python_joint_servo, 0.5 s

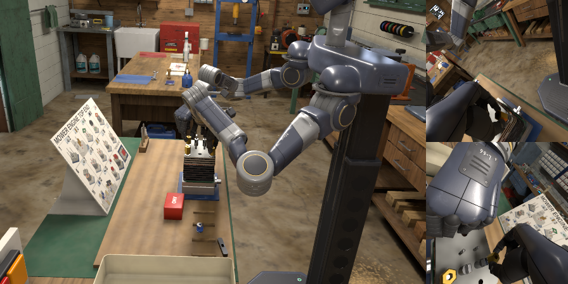R joints 35 67 -71 103 61 -77 15, 486 -44 198, -1 0 -100, 71 71 -1, 5, tips 14 32 124, 16 60 125, 7 44 65, -10 40 58, -21 40 53. L joints 31 67 -67 93 98 -93 -55, 402 40 199, 0 0 -100, 42 91 0, 5, tips 14 -32 124, 15 -61 125, 7 -44 66, -10 -40 59, -21 -40 54. Torso joints 642. Base. Camera 456 1158 722, -4 -91 -41, -100 2 6
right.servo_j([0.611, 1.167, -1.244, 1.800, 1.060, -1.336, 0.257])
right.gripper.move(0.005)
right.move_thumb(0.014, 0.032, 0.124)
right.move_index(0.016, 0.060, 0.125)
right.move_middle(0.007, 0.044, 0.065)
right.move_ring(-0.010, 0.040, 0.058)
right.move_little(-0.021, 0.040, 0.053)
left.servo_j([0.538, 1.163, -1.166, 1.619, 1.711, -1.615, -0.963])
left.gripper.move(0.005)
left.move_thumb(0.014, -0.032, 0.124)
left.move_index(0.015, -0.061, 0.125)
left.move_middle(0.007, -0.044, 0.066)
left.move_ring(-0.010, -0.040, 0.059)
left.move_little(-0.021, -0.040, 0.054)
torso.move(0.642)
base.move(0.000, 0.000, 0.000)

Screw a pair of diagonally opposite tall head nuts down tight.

right.servo_j([0.564, 1.204, -1.180, 1.534, 1.513, -1.381, -0.563])
right.gripper.move(0.009)
right.move_thumb(0.014, 0.030, 0.124)
right.move_index(0.016, 0.063, 0.125)
right.move_middle(0.007, 0.044, 0.067)
right.move_ring(-0.010, 0.040, 0.060)
right.move_little(-0.021, 0.040, 0.054)
left.servo_j([0.687, 1.089, -1.212, 1.910, 1.373, -1.419, -0.278])
left.gripper.move(0.010)
left.move_thumb(0.014, -0.029, 0.124)
left.move_index(0.016, -0.064, 0.125)
left.move_middle(0.007, -0.044, 0.068)
left.move_ring(-0.010, -0.040, 0.060)
left.move_little(-0.021, -0.040, 0.055)
